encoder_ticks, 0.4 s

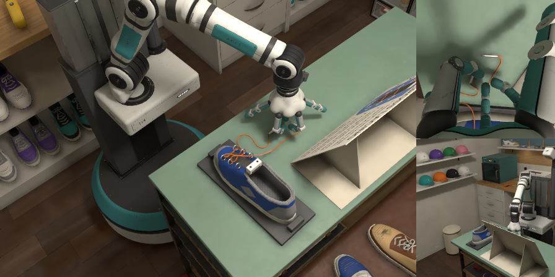R joints -24 19 91 -2 67 65, 575 219 32, 6 -1 -100, 76 -65 5, 19, tips 0 -17 133, 113 -37 129, 10 14 133, -10 14 133, -113 -37 129. Torso joints 454. Base. Camera 1087 -420 1114, -48 33 -81, 66 75 -8
1779,2260,3083,2028,2813,2788,19,0,-17,133,113,-37,129,10,14,133,-10,14,133,-113,-37,129,454,0,0,2048

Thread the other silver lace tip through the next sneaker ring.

1826,2160,3192,2007,2756,2552,19,0,-17,133,112,-37,129,11,15,133,-11,14,133,-113,-37,128,454,0,0,2048
